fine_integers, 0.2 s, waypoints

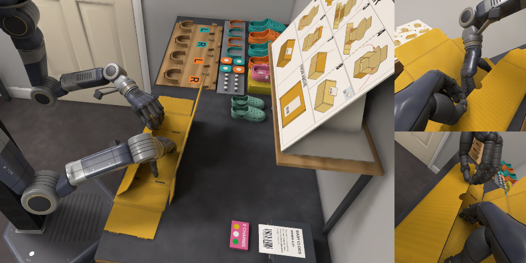R 517 -77 796, 6 0 -100, 19 98 1, 86, tips 14 -3 124, 21 97 126, 3 98 125, -12 98 122, -27 98 106. L 483 30 854, 41 -44 -80, -55 57 -60, 0, tips 20 -45 119, 21 -59 123, 4 -61 123, -12 -64 122, -28 -66 109. Base. Camera 625 -697 1618, 2 68 -73, 100 0 2
51708,-7692,79636,2892,30653,21,8566,1449,-309,12429,2143,9697,12560,293,9819,12514,-1241,9779,12180,-2741,9799,10565,48278,3011,85415,-10379,25772,-8722,0,1955,-4541,11925,2073,-5858,12313,412,-6096,12332,-1222,-6368,12162,-2801,-6570,10885,0,0,0

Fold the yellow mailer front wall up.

51417,-7789,78439,2849,30870,-416,8812,1406,-485,12421,2068,9733,12584,421,10093,12635,-1243,9760,12182,-2737,9794,10581,49294,2974,84068,-10890,25778,-8137,2478,1323,-2325,12549,2071,-6439,12497,412,-6406,12533,-1223,-6535,12161,-2699,-6666,10885,-3,6,3
